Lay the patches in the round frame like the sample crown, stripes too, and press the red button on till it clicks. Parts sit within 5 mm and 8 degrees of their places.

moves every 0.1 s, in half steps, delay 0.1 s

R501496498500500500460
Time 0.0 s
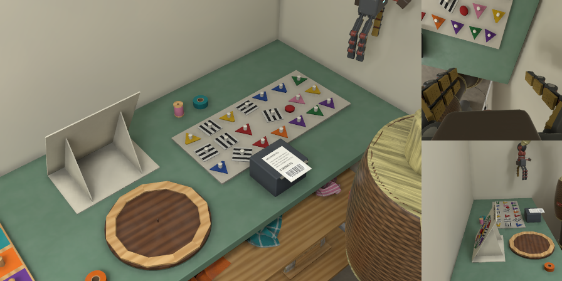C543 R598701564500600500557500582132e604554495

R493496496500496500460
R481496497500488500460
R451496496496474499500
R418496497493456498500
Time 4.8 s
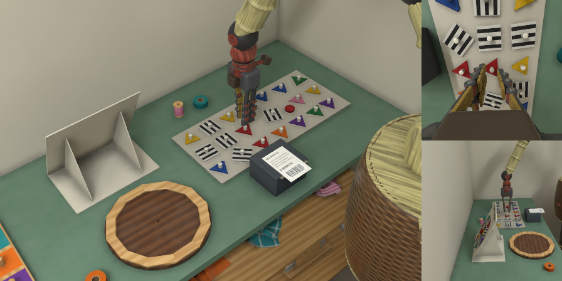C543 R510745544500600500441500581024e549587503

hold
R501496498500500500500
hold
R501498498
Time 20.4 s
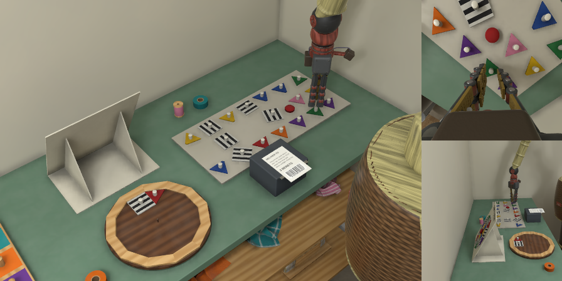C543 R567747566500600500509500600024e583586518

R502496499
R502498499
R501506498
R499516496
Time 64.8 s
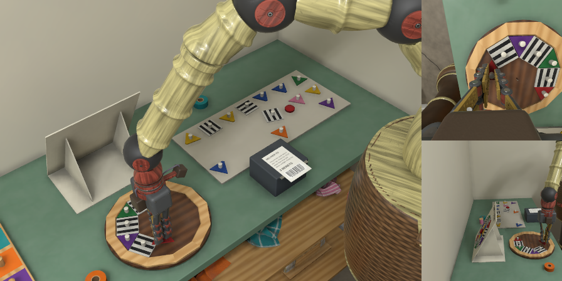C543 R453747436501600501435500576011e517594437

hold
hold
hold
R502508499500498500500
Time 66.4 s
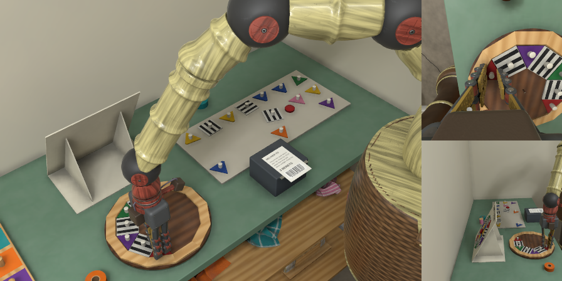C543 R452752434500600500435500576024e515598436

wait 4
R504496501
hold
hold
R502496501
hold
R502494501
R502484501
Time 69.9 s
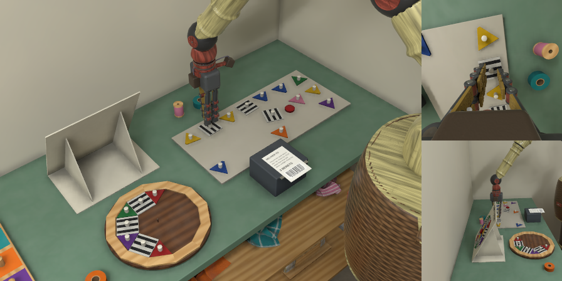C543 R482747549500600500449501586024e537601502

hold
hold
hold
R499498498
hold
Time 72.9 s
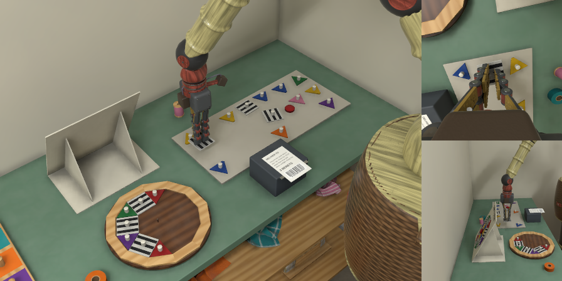C543 R474742512500600501450499587011e531589480

R478496376498502501500
R477496374
R477496374498502501500
R479498373
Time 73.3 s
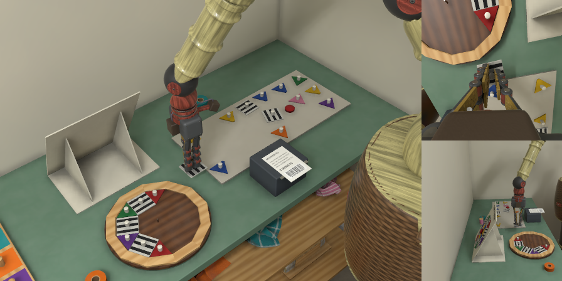C543 R469742488500600501451499587011e527587465

R478498376498502501500
R478504376
R478510376498502501500
R478516386
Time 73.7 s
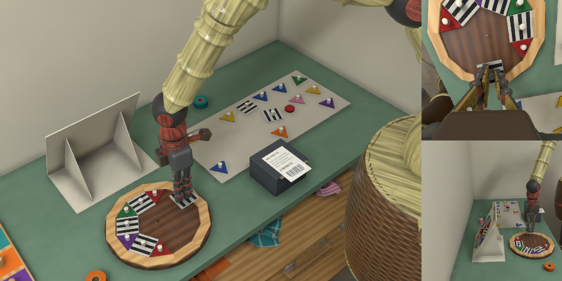C543 R464743462501600501452499588011e523588450

R480516400
R488512431496502501500
R494506460
R498500486
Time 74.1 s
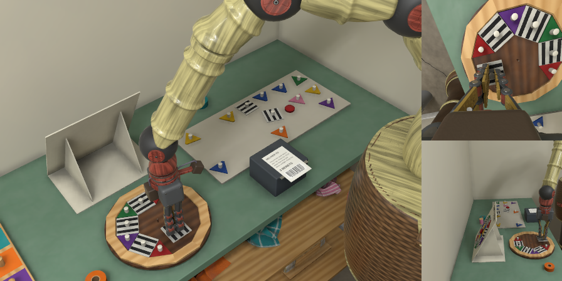C543 R460747443501600501453500589011e520591441

hold
hold
R502496499
R502498499
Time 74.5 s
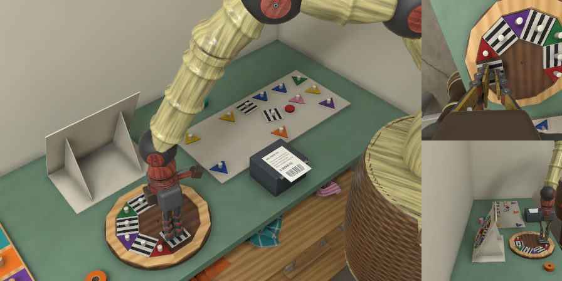C543 R460747442500600500454500589011e520591441

R500506500
R501516502
R502520501
R504518499
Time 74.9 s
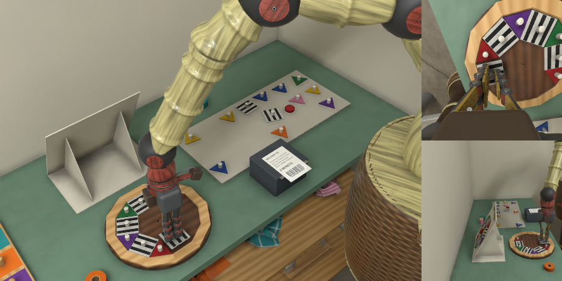C543 R460750442501600500454500589011e518594441

R503508495
R504502493501500502513
Re480504495
R504498499
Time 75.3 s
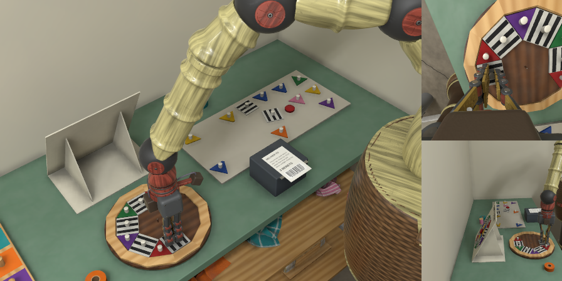C543 R460752441500600500453500588011e518594440

hold
hold
hold
hold
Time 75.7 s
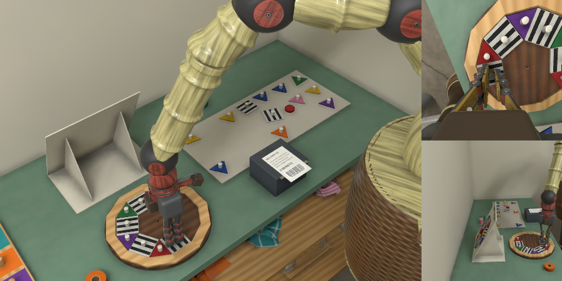C543 R460752441500600500454500589019e517594440

hold
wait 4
R504496501
hold
hold
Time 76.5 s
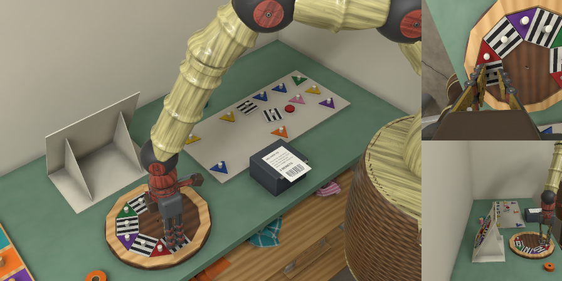C543 R460752441500600500454500589024e517594440

hold
R502484501
R503472503
R505460513
R515458527
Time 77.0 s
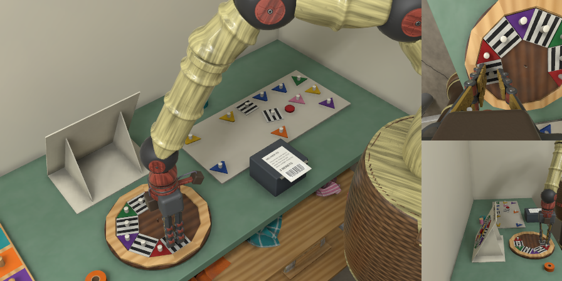C543 R460749442500600500454500589024e519591441

R526460559500504500500
R540468589499508498500
R550482613499510498500
R556492626500510500500
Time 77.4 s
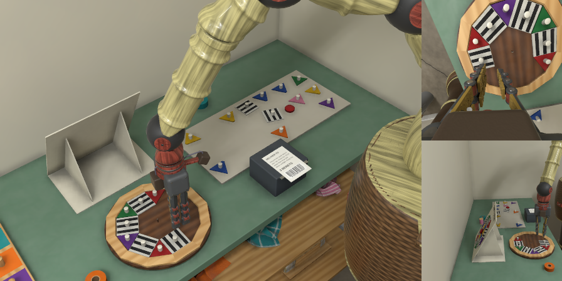C543 R466742456500600500457500590024e524584451

R561498629502510499500
R563498628502510499500
R564498626502512499500
R567498627502512499500
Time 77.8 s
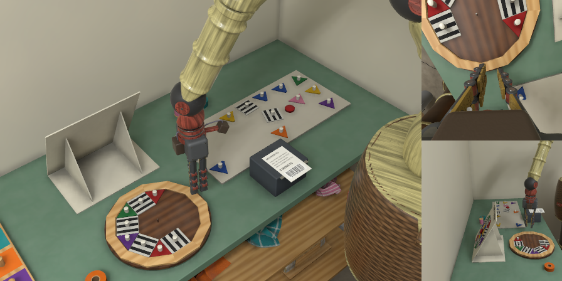C543 R480742486500600499465501594024e531583467

R567496627502510499500
R567496627502510499500
R568498625502510499500
R570498624502512499500
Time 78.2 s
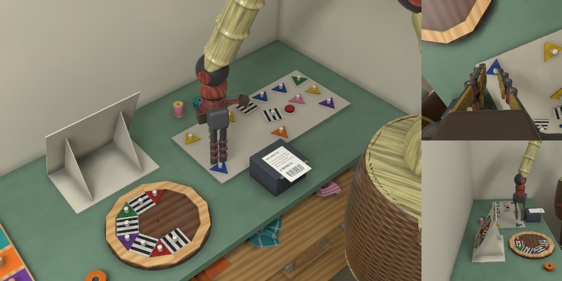C543 R492742509500600499471501596024e539583484

R572498624502512499500
R574498623504510499500
R576498623503510497500
R576498623501510498500
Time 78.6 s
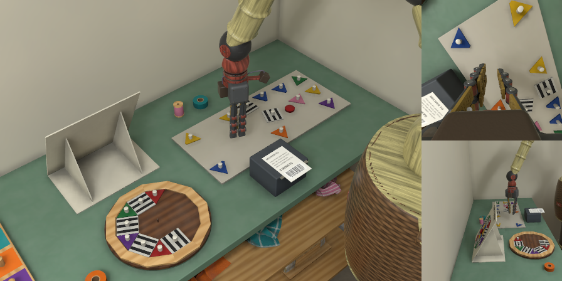C543 R509742538500600499480501598024e549584498

R577498620502510499500
R579498618502512499500
R579498618502512499500
R580498617502510499500
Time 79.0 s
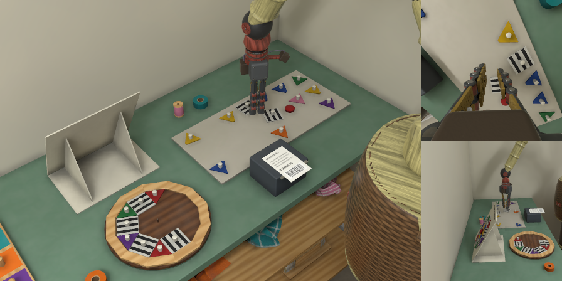C543 R525742563499600499488501599024e560588512

R582498615504510499500
R584498614504510499500
R585506612501510498500
R585512610501512498500
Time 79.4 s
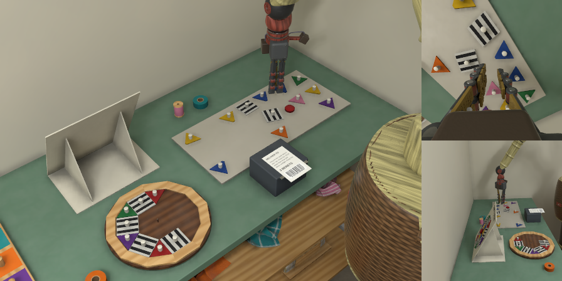C543 R540742585499600499494501600024e572595524

R578516601502510499500
R568516587502508499500
R549512560504506499500
R530506534504504499500
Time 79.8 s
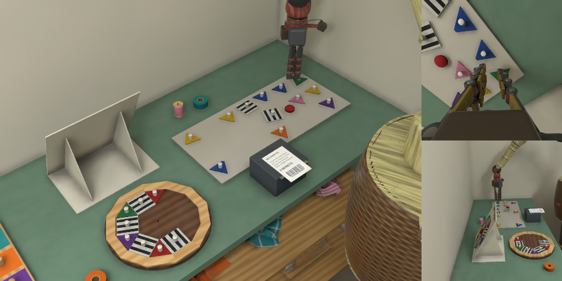C543 R556746605499600499501502600024e580605533

R511500512
hold
hold
hold
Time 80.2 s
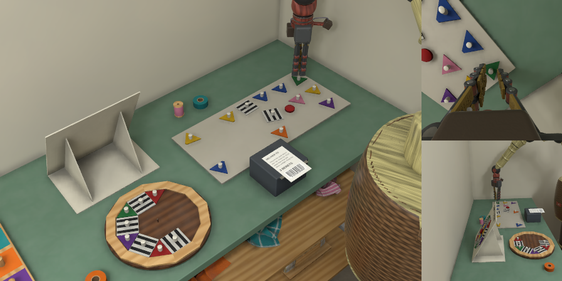C543 R558747608500600500502500600024e581606534

hold
hold
R499496496
hold
hold
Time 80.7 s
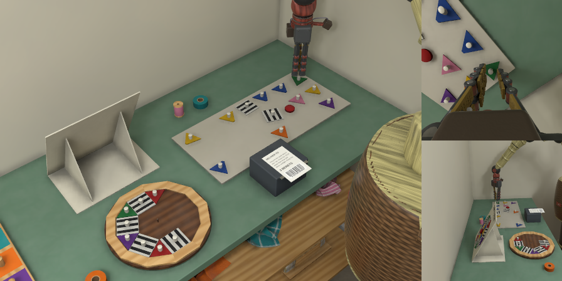C543 R558747608500600500502500600024e581606534

hold
R499504496
R498514494
R500522494
R501522496500500500483
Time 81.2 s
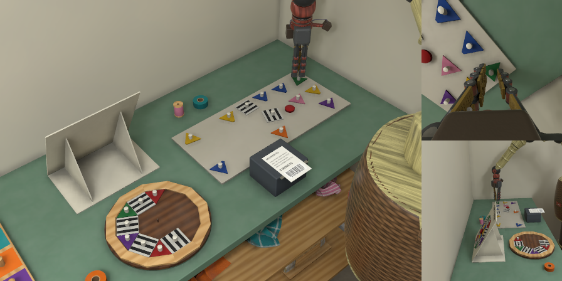C543 R558750608500600500502500600024e580608534

R501516496
R501508498
hold
hold
